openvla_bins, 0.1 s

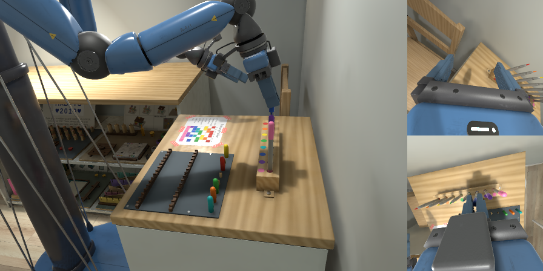R 163 -84 696, 41 83 37, -22 49 -85, 11. L 125 -199 1016, 88 42 22, 15 19 -97, 94. Base. Camera 1273, -9 -87 -48

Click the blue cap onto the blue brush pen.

128 131 130 128 128 128 0 128 128 128 128 128 128 255 128 128 128
